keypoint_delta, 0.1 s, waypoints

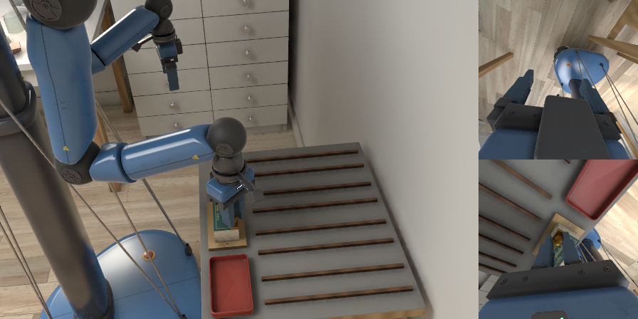R -54 804 723, -1 100 0, -69 0 -73, 21. L -249 789 1281, 0 100 0, 29 0 -96, 94. Base. Camera 880, -3 66 75, 100 5 0

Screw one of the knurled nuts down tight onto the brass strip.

R500500501490500505509500492 L501500500 B500500500
